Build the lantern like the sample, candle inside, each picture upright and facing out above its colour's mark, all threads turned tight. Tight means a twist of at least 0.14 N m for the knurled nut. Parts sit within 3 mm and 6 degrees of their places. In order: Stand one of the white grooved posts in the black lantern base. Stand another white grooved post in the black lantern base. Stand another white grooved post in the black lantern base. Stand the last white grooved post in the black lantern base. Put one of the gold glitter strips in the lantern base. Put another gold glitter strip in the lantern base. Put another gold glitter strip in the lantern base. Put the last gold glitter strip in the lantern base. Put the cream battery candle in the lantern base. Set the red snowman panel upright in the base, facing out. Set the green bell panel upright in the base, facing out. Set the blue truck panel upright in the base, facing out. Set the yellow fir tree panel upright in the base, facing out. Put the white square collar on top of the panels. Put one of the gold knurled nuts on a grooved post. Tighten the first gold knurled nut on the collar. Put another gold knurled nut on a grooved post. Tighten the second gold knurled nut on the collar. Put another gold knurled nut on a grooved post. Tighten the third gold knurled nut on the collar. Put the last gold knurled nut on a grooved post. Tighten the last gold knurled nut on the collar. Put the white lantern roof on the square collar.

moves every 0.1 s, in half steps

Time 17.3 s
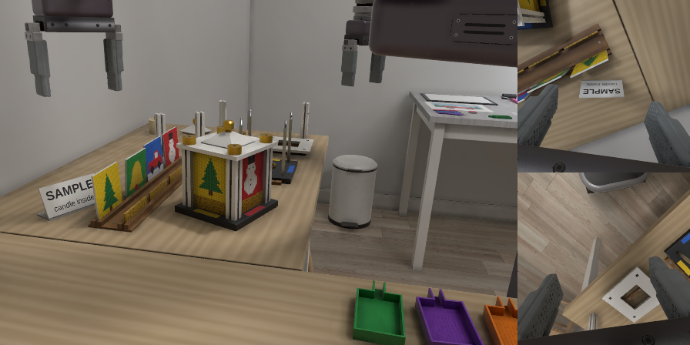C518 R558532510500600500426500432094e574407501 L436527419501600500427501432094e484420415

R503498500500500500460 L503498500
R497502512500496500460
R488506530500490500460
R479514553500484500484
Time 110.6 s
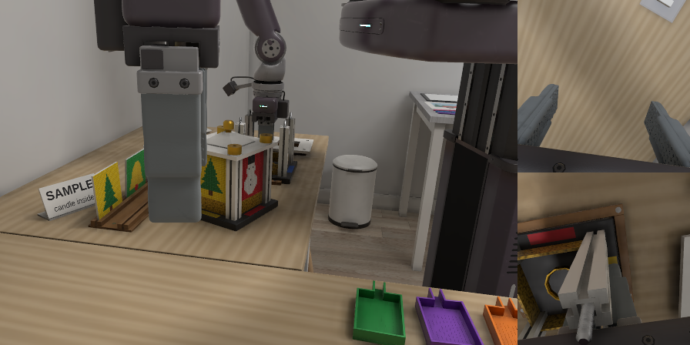C518 R506572498500600500518500598013e488447497 L487527324501600501508501400094e520419359

R501452502
R503426500
R504408502
R504398502
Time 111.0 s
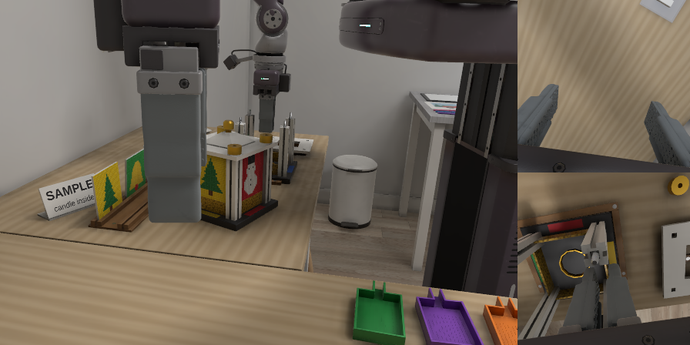C518 R506555498500600500518500598013e493432497 L487527324501600501508501400094e520419359

R503396503
R503400503
R503406503
R503428500
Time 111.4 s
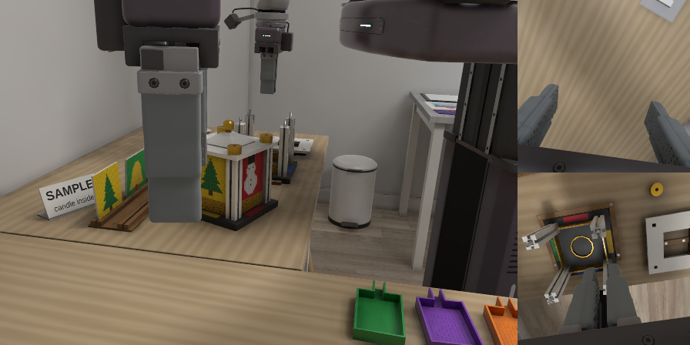C518 R505535498499600500518500598013e507410498 L487527324501600501508501400094e520420359

R503454500
R501478502
hold
R503498503
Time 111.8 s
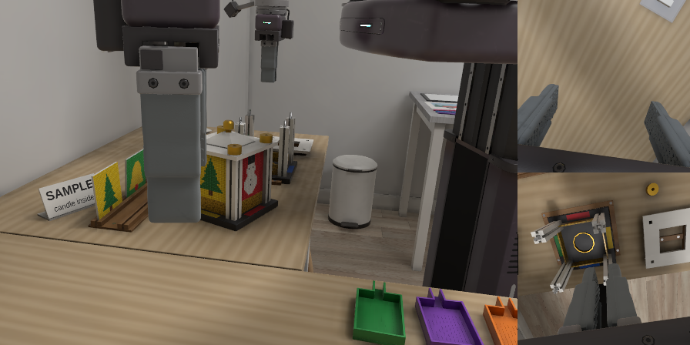C518 R505531498500600500518500598013e512404499 L487527324501600501508501400094e520420359

hold
hold
R501500502
R501510502e498510501 L503508503e500510500
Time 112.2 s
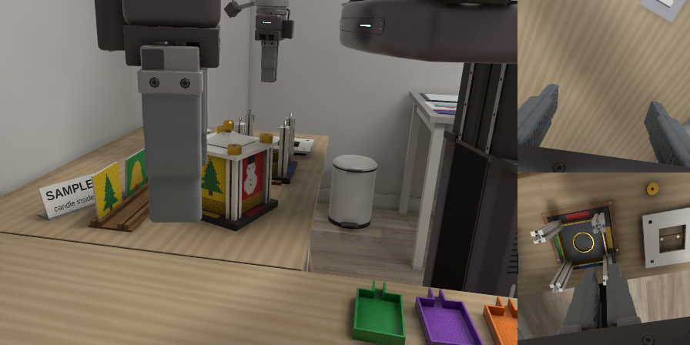C518 R506531498500600500518500598013e512404499 L487527324501600501508501400094e520420359

R501526502e500526500 L501524502e500528500
R503540503e498542501 L501540502e500542500
R503548503e496550501 L501548502e499548498
R501552502e493552501 L503550503e497550497
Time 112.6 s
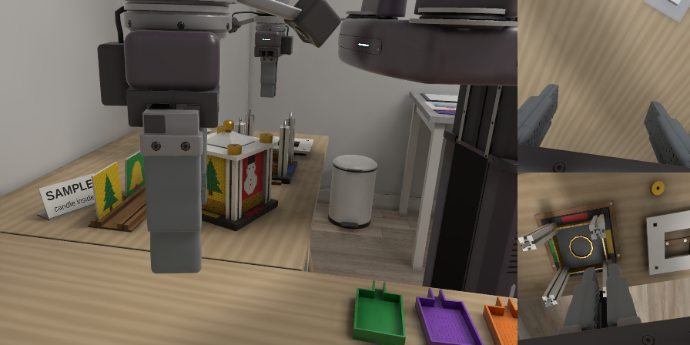C518 R506540498500600500518499598013e511412499 L487537324501600501508501400094e520427359

R501548502e496548501 L503544503e499546498
R501534502e507536502 L503532503e501538502
R503516503e511518501 L501516502e503524503
hold
